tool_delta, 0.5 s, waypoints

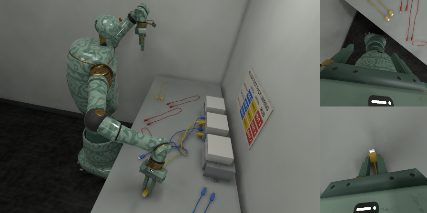R -3 769 396, -24 87 -43, -87 0 49, 20. L -99 400 1208, 0 100 0, 18 0 -98, 110. Base. Camera 793, 4 60 80, 100 -7 0

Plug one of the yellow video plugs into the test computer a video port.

R511501388518501469480 L499500499500500500500 B501500500
